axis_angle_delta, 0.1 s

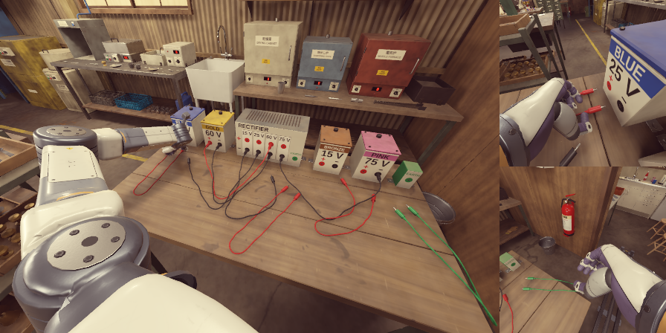R 525 -289 302, 42 28 -86, 55 -84 0, 22, tips 15 29 124, 21 65 126, 4 65 125, -12 66 122, -28 68 109. L 469 765 24, 46 22 -86, 44 -90 0, 12, tips 17 -28 106, 17 -66 108, 6 -44 74, -10 -40 66, -22 -39 59. Base. Head 39 41. Camera 116 53 546, 59 47 -66, 62 -78 0

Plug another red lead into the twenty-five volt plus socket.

right gripper: 2.1; thumb: 0.0 0.0 0.0; index: 0.0 0.0 0.0; middle: 0.0 0.0 0.0; ring: 0.0 0.0 0.0; little: 0.0 0.0 0.0
left position: 0.7 0.3 -0.4; rotation: 0.00 0.00 -1.00 1.0; gripper: 1.2; thumb: -0.1 0.0 0.0; index: -0.1 0.0 0.0; middle: 0.0 0.0 0.0; ring: 0.0 0.0 0.0; little: 0.0 0.0 0.0
base: 0.0 0.0 0.0
